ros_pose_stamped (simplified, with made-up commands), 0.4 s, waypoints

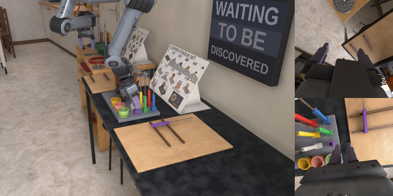R 9 -380 96, 34 -6 -94, -19 -98 -1, 22. L 100 430 196, 0 0 -100, 50 -87 0, 94. Base. Camera -572 -1331 633, 51 76 -41, 83 -56 1
right_pose: {position: {x: 0.0090, y: -0.3801, z: 0.0964}, orientation: {x: 0.980, y: -0.093, z: 0.175, w: 0.014}}
right_gripper: {position: 0.0219}
left_pose: {position: {x: 0.0996, y: 0.4297, z: 0.1958}, orientation: {x: 0.966, y: 0.258, z: -0.001, w: 0.001}}
left_gripper: {position: 0.0940}
base: {forward: 0.0000, left: 0.0000, turn_left: 0.000}

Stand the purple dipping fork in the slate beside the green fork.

right_pose: {position: {x: 0.0413, y: -0.4498, z: 0.1044}, orientation: {x: 0.993, y: -0.094, z: -0.077, w: -0.011}}
left_pose: {position: {x: 0.1003, y: 0.4296, z: 0.1959}, orientation: {x: 0.966, y: 0.258, z: 0.000, w: 0.001}}
base: {forward: -0.0001, left: 0.0001, turn_left: 0.000}
